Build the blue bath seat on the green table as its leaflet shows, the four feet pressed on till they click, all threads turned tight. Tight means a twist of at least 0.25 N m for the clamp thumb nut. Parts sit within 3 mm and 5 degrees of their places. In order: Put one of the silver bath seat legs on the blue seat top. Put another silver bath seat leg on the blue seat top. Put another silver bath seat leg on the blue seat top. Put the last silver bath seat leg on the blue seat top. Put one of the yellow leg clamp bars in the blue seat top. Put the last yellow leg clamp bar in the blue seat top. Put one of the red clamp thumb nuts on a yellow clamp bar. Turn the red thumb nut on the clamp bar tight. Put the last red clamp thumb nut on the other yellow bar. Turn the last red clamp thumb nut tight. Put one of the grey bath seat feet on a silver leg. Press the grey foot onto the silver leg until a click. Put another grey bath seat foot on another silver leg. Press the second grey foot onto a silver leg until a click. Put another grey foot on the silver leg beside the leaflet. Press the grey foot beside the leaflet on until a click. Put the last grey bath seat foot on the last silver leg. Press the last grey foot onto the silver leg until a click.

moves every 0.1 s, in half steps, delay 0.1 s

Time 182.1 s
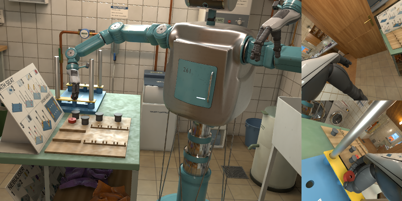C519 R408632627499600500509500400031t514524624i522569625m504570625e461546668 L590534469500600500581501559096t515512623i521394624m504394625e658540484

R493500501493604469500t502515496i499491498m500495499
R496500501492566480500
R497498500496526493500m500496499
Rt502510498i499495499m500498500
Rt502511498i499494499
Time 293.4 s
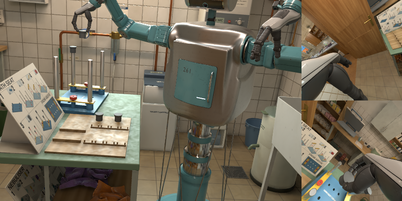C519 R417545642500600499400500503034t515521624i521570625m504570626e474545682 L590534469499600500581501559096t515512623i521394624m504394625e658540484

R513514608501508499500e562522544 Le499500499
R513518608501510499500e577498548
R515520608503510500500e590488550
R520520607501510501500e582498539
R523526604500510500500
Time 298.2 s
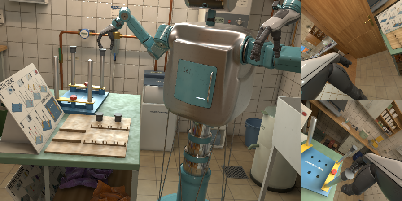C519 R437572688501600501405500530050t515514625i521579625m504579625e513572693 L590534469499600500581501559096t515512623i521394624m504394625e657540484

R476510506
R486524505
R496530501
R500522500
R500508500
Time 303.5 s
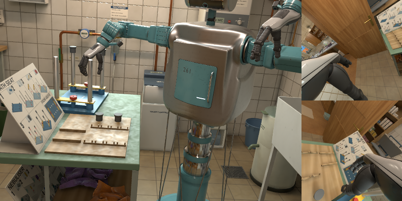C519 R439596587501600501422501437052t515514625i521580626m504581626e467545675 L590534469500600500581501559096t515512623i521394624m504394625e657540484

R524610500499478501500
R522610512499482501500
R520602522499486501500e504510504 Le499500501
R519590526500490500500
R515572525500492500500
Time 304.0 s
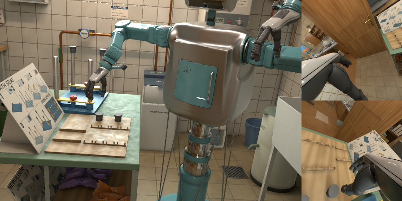C519 R445621589500600500433500426052t515514625i521580626m504581626e467547675 L590534469500600500581501559096t515512623i521394624m504394625e657540484

R512552519500494500500
R508530512
hold
hold
hold
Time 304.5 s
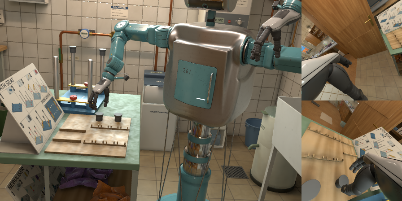C519 R447631592500600500435500424052t515514625i521580626m504581626e466547674 L590534469500600500581501559096t515512623i521394624m504394625e657540484

hold
R497512503
R496524504
R497532503
R499532501
R500528500
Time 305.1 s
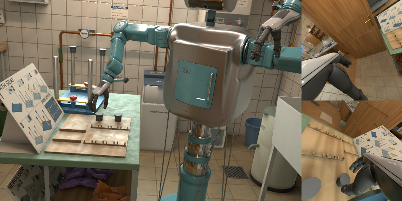C519 R447636592500600500435500424052t515514625i521580626m504581626e464548672 L590534469500600500581501559096t515512623i521394624m504394625e657540484

R500522500
R500514500
hold
hold
hold
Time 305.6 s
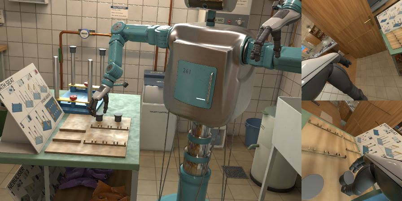C519 R447640592500600500435500424052t515514625i521580626m504581626e463548670 L590534469500600500581501559096t515512623i521394624m504394625e657540484

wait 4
Rt500507500i500495500m500494500
hold
Ri500495500m500494500
Rt500505500i500494500m500494500
Rt500504500i500494500m500494500
Rt500501500i500494500m500494500
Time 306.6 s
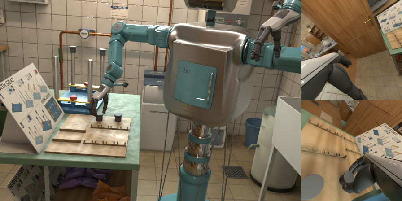C519 R447640592500600500435500424037t515521625i521573626m504573626e463548670 L590534469500600500581501559096t515512623i521394624m504394625e657540484

Rt500503499i500498499m500499499
R500500500t501508498i500497499m500499499
Rt501514498i500495499m500499499
Rt501512498i500494499m500497499
R501490499i500492499m500496499
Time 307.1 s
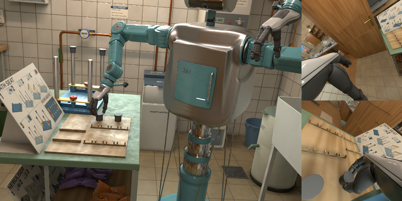C519 R447639592500600500435500424035t515522624i521572626m504572626e463548670 L590534469500600500581501559096t515512623i521394624m504394625e657540484

R501472499m500495499
R496450501
R488432505499504499500t500507499i499494499m500497499
R476420509499508499500
R460412512500514500500i500495499
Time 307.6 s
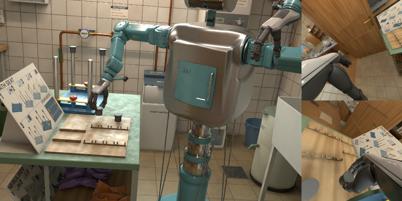C519 R444626593500600500433500426035t515521625i521572626m504571625e469545677 L590534469499600500581501559096t515512623i521394624m504394625e657540484

R447410516500518500500t501508498
R441412519500522500500
R438416522500522500500
R437416523500522500500e509502510
R434416526500522500500e503506503 Le501500501
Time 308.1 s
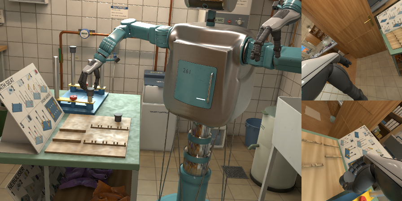C519 R431605598500600500422500438035t515521624i521572626m504571625e474543682 L590534469500600500581501559096t515512623i521394624m504394625e658539485

R434418528500522500500
R435422530501520501500
R434422531501520501500
R431424537501520501500
R429428541500518500500
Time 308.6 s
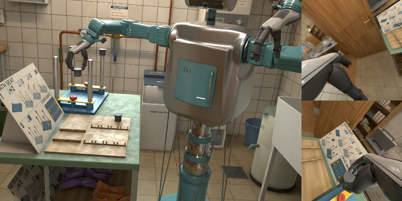C519 R413583606500600499411500454035t515521624i521572626m504571625e472543680 L590534469500600500581501559096t515512623i521394624m504394625e658540484

R427434545500516500500
R426438546501516501500
R426446549501516501500t501510498i499494498m501497499
R426456546501514501500t501511498i499493498m501496499
R433474540501510501500
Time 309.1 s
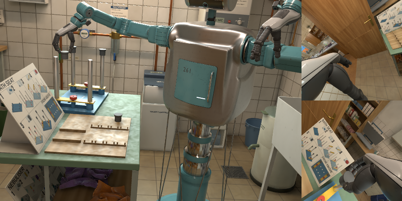C519 R394567619501600499405500468035t515522624i521572625m504571625e466541674 L590534469499600500581501559096t515512623i521394624m504394625e658540484

R446494530501508501500
R464506520
R481506509
hold
hold
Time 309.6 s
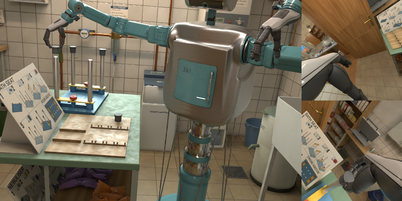C519 R384566624500600500404500472035t515522624i521572625m504571625e463541671 L590534469500600500581501559096t515512623i521394624m504394625e658540484

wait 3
R500500500
hold
hold
R500510503
R501520504
R501524501
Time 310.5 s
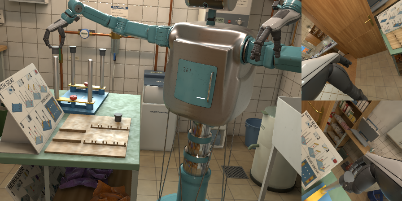C519 R384568625500600500404500472035t515522624i521572625m504571625e464541672 L590534469500600500581501559096t515512623i521394624m504394625e658540484

R501522501
R500520500
R500520500
R500520500
R500516500
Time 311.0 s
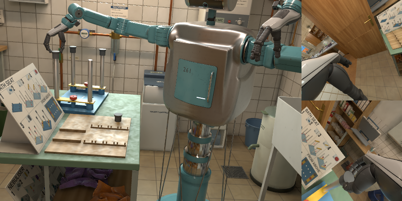C519 R384573625500600500404500472035t515522624i521572625m504571625e465542673 L590534469500600500581501559096t515512623i521394624m504394625e658540484

R500510500
hold
hold
hold
Rt500506499i500496499m500498499
R500498500t501500500i500499500m500499500
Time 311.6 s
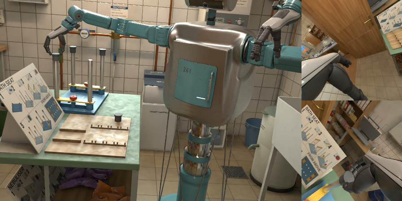C519 R384575625500600500404500472035t515521624i521572625m504571625e465542673 L590534469500600500581501559096t515512623i521394624m504394625e658540484

R501488501t500499500i500501500m500501500
R504478502t500499500i500502500m500502500
R517480504t500498500i500502500m500503500e505506509
R528492507t500497500i500503500m500504500e515508516
R528504510t500495500i500505500m500506500
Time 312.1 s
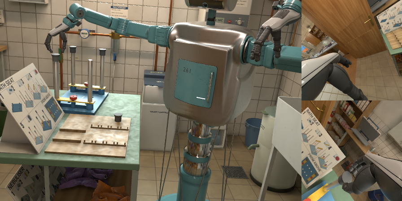C519 R388572626500600500404500472042t515518624i521575625m504575625e467542675 L590534469499600500581501559096t515512623i521394624m504394625e657540484

R520512506m500504500
R508518503
R501520501
R500522500
R501524501
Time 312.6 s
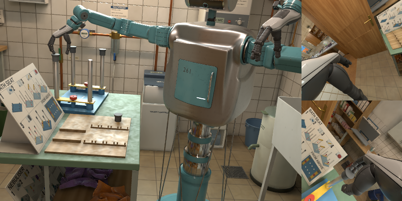C519 R390574626498600499404498472048t515515624i521578625m504578625e469543678 L591534469499600500581501559096t515512623i521394624m504394625e657540484

R501510501m500501501
R497494500
R486490497
R475490493
R473500492
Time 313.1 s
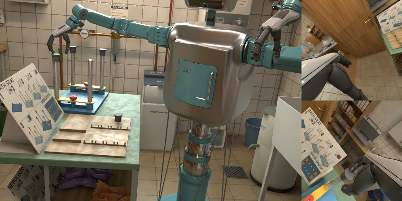C519 R387572626500600500404500472049t515515624i521579625m504579626e467542675 L590534469500600500581501559096t515512623i521394624m504394625e657540484

R476512492
R486524497
R496530498
R500522500
hold
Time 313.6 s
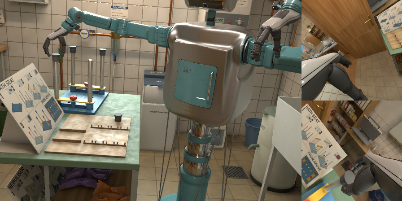C519 R384578625500600500404500472049t515515624i521579625m504579626e465542674 L590534469499600500581501559096t515512623i521394624m504394625e657540484

hold
R500500500
Rt500503500i500497500m500497500
Rt500505500i500495500m500495500
Rt500505500i500495500m500494500
Rt500504500i500495500m500494500
Rt500504500i500496500m500494500
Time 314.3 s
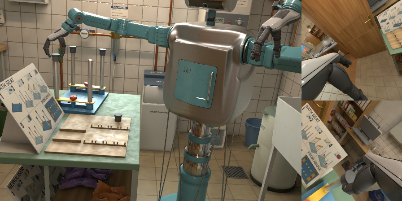C519 R384578625500600500404500472040t515519624i521574625m504574626e465542674 L590534469500600500581501559096t515512623i521394624m504394625e657540484

Rt500504500i500496500m500494500
Rt500504500i500496500m500494500
Rt499500500i500501500m500499499
Rt500506499i500497500m500498499
Rt501512497i500493498m500496498
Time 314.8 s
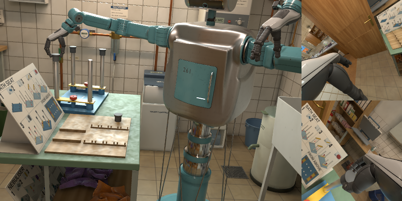C519 R384578625500600500404500472035t515520625i521571625m504569626e465542674 L590534469500600500581501559096t515512623i521394624m504394625e657540484

Rt501516496i500490498m500494498
R500498500
R500494500t501514497i499491498m500493498
R500494500i499490498
R500496500
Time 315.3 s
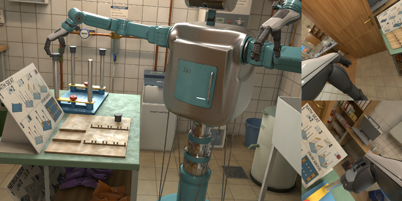C519 R384577625500600500404500472030t516524624i521569625m504568625e465542674 L590534469500600500581501559096t515512623i521394624m504394625e657540484

hold
hold
hold
R500496500
R500494500
R500494500
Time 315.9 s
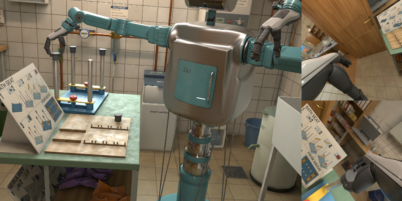C519 R384576625500600500404500472030t516524624i521569625m504568625e465542673 L590534469500600500581501559096t515512623i521394624m504394625e657540484

R500496500
hold
hold
hold
R500490500
R500480500
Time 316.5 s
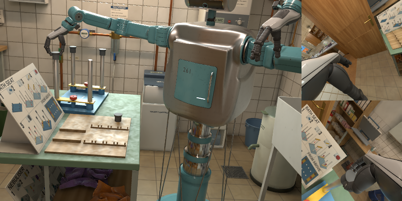C519 R384575625500600500404500472030t516524624i521569625m504568625e465542673 L590534469500600500581501559096t515512623i521394624m504394625e657540484

R500474500
R500476500
R500490500
R500508500t500514497m501494498
R500516500
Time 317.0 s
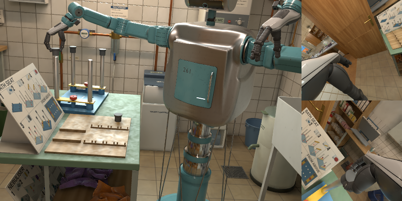C519 R384571625500600500404500472030t516524624i521569625m504568625e464542673 L590534469500600500581501559096t515512623i521394624m504394625e657540484

R500518500
R500516500
R500516500
R500516500
R501514501
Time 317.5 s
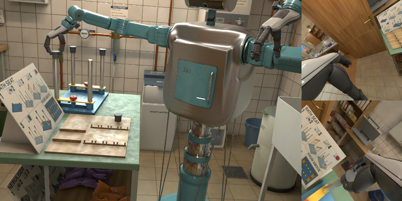C519 R384576625500600500404500472030t515524624i521569625m504568625e465542673 L590534469500600500581501559096t515512623i521394624m504394625e657540484

R500508500
R500504500
hold
hold
Rt500511498i500493498m500495499
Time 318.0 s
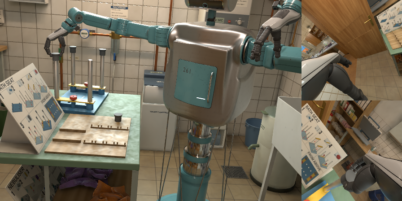C519 R384577625500600500404500472030t515524624i521569625m504568625e465542674 L590534469500600500581501559096t515512623i521394624m504394625e657540484

Rt500504500i500498500m500498500
Rt500499500i500501500m500501500
Rt500499500i500501500
Rt500499500i500502500m500502500
R500498500t500498500i500502500m500502500
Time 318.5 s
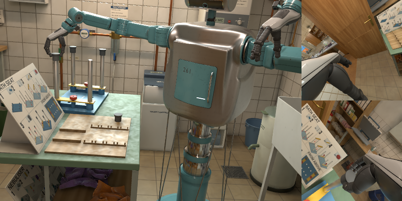C519 R384577625500600500404500472035t515521624i521571626m504570626e465542674 L590534469500600500581501559096t515512623i521394624m504394625e657540484

R500486500t500495500i500507500m500508500
R501474499t500493500i500507500m500508500
R507472502
R514478503t500498500
R524488508
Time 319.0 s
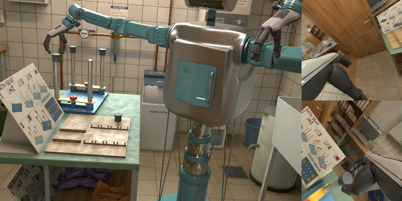C519 R386572625500600500404500472049t515515624i521578626m504579626e466542674 L590534469500600500581501559096t515512623i521394624m504394625e657540484

R528498510
R522508507
R511516503
R503522500e501508504
R500522500
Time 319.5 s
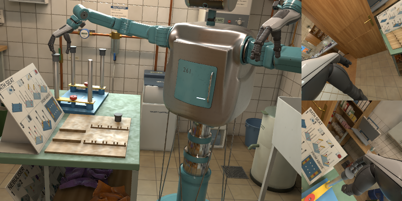C519 R390573626499600500404499472048t515515624i521578625m504578625e469542677 L590534469499600500581501559096t515512623i521394624m504394625e657540484

R500526500i500501500
R500528500m500501500
R501512501
R499496501i500501500
R487490495
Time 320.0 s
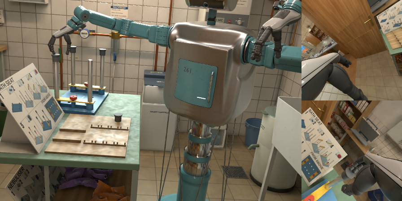C519 R389573627499600500404499472049t515515624i521579625m504579625e469543678 L590534469500600500581501559096t515512623i521394624m504394625e658540484

R476488492
R473496492
R476508492
R485524495
R494532500
